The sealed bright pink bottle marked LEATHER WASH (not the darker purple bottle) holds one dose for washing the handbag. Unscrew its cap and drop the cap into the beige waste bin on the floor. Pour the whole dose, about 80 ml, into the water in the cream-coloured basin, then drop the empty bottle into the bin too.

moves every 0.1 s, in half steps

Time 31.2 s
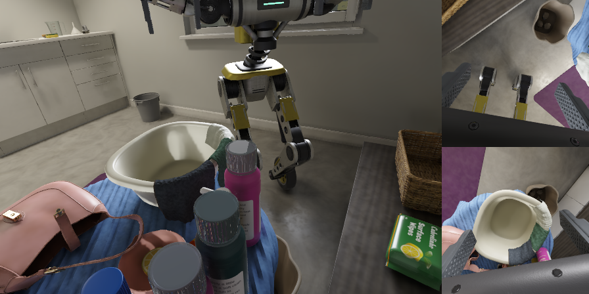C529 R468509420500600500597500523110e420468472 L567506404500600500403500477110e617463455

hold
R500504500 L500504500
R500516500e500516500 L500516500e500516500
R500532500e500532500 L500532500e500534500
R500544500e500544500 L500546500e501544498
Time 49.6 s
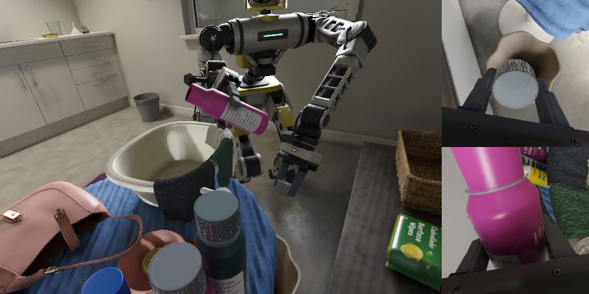C529 R500553376515528405445582515058e476593472 L532615378456582462454515587049e598527443

R500500500 L453602499487502513500
L455600503490502510500
L464584507492502507500
L474568510496500505500
L484548510
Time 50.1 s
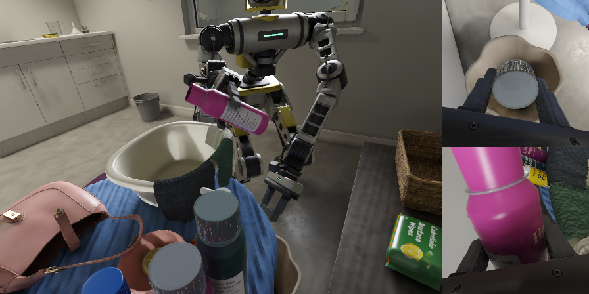C529 R500553376515528405445582515058e476593472 L522638380449575458454517587049e587555450

L493532509
L499516504
L498506503500500500531
hold
hold
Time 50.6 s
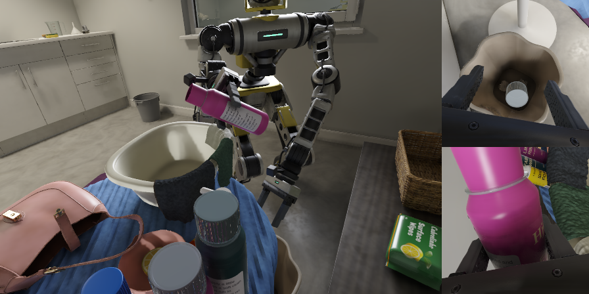C529 R500553376515527405444582515058e476593472 L522641381450575458454518587080e583559453

hold
hold
hold
hold
hold
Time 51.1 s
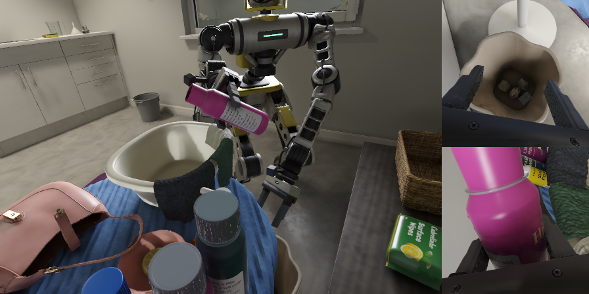C529 R500553376515528405444582515058e476593472 L522641381450575458454518587080e583559453

hold
hold
hold
hold
hold
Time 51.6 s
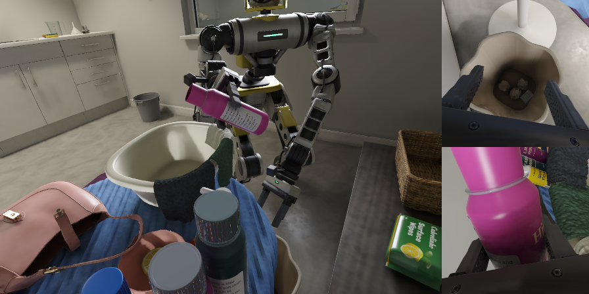C529 R500553376515527405444582515058e476593472 L522641381450575458454518587080e583559453

hold
hold
hold
hold
hold
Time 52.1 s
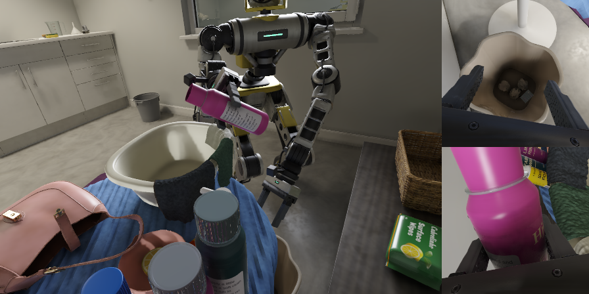C529 R500553376515527405444582515058e476593472 L522641381450575458454518587080e583559453

hold
R502502501500500487500 L520494500502504501500
R502504501503500474500 L542486502504506501500
R502506501507500465500e527506511 L563474504504506501500
R502504501508500461500 L577466512506506502500
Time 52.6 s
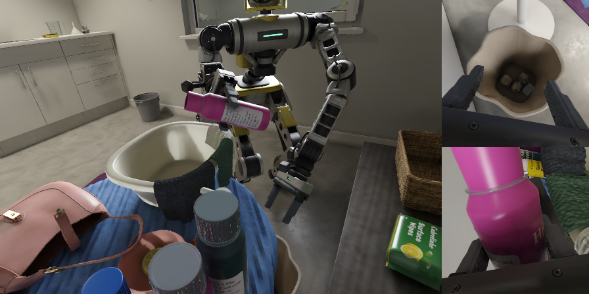C529 R500554376520527406463591518058e479594474 L532637382448576462457515589080e594555450

R502500501508500461500 L585462518506506502500
R500498500507500462500 L582460521504506501500
R498496499506500467500e523502500 L580460524503504502500
R496496499505500474500 L579458526503504502500
R496494499506500477500e495498496 L577458528
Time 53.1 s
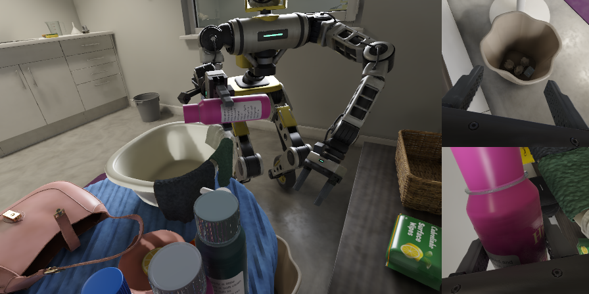C529 R500554376529525407493597523058e485594475 L555626388445577467460511591080e621543451

R496492499504500478500e480498497 L576456529
R493492499504500478500 L576456529502502501500
R493494499504500478500 L575456531
R496492499504500478500 L575456533
R493490499504500478500 L572458531
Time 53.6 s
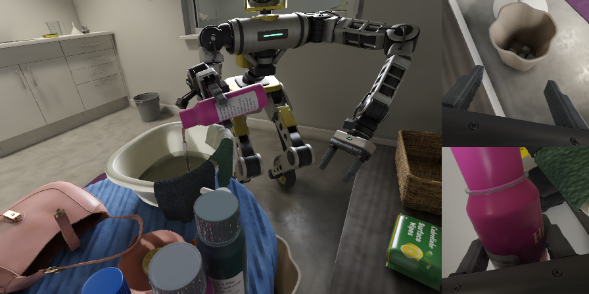C529 R498552376533522408512596527058e483594473 L574615396444576467461511591080e642532461

R491490498504500475500 L562464528
R488488499505500471500e495498493 L550468524
R487484497506500467500e482498494 L538478517
R482482496506500467500e490496490 L524486511
R482482496507500468500e504496488 L512492504
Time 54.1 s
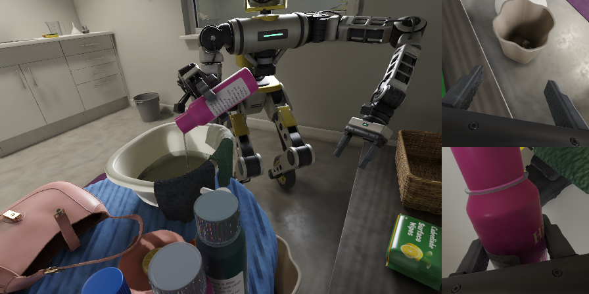C529 R494547375539516409541585532058e482593471 L587607402444576467461511592080e653528471

R484484498506498469500e510496487 L504498501
R487490497504500478500e509498489
R491492498504500485500
R496496499502500491500
hold
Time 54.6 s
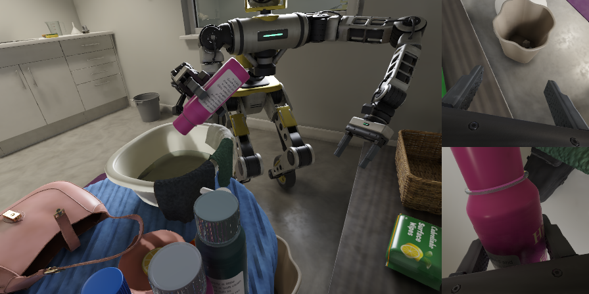C529 R492545375542512410554576535058e484593469 L588607402444576468461510592080e653528471

R500500500
hold
hold
hold
R504500498500500513500
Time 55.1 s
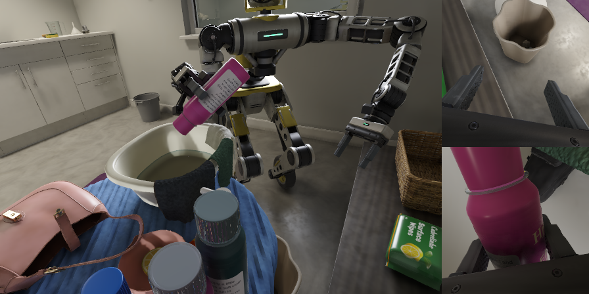C529 R492545375542513410553577535058e484593469 L587607402444577468461510592080e653528471

R508502496499500527500
R518506494501500541500
R527512491501500551500e478490480
R536520493501502557500e488492483
R545530494501502557500e493496487
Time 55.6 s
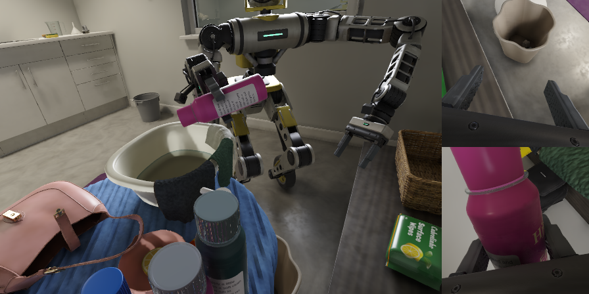C529 R499549373531530410514592536058e478591465 L587607402444577468461510592080e653528471

R555542495501504557500
R563552494498504557500
R569562496498502557500
R574572497498502557500
R575582498497502556500
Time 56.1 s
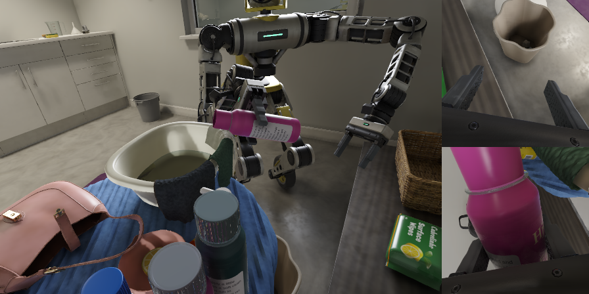C529 R515563371511540409469588535058e480591464 L587607402444577468461510592080e653528471

R574590497495498555500e526508518
R566596496494496553500
R559602496491494554500
R549608495489490553500
R539610495488486551500
